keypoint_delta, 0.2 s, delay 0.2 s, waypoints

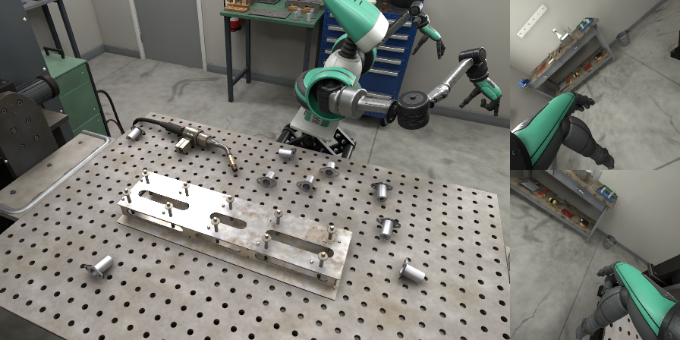R 839 690 1174, -1 99 10, 89 5 -44, 72, tips 15 -12 123, 15 105 124, 6 44 75, -10 40 66, -21 39 59. L 831 690 1688, 0 100 0, -92 0 39, 96, tips 15 12 123, 21 -106 124, 4 -106 125, -13 -107 122, -28 -104 102. Base. Camera 916, 0 64 77, 100 0 0

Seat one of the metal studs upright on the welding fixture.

R478519396517466577491498559t500500500i500500500m500499501r500499500l501500501 L499500499500500501500501501
